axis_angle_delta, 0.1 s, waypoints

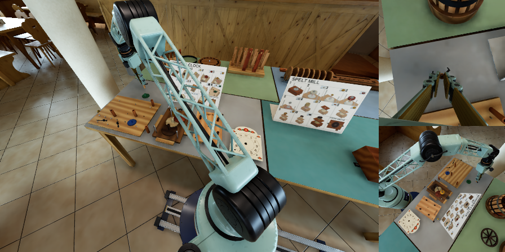R 1094 33 81, 9 -17 -98, -91 -42 -1, 14. Base. Head -30 50. Camera 47 172 671, 55 -32 -77, -50 -87 0

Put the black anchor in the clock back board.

position: -3.2 -1.6 2.5; rotation: 0.02 0.03 1.00 16.8; gripper: 0.8
base: 0.0 0.0 0.0
head: -0.2 0.0
